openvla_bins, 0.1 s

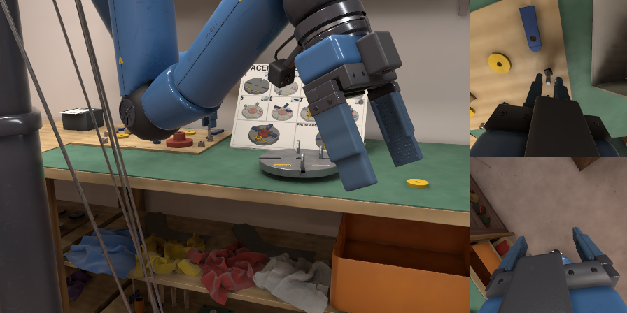R 142 6 409, 34 94 -7, -68 20 -70, 94. L -91 -116 1493, 1 97 26, 71 18 -68, 26. Base. Camera 337, -1 -97 -26

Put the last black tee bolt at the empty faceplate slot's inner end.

128 128 128 128 128 128 255 128 132 129 128 128 128 72 128 128 128
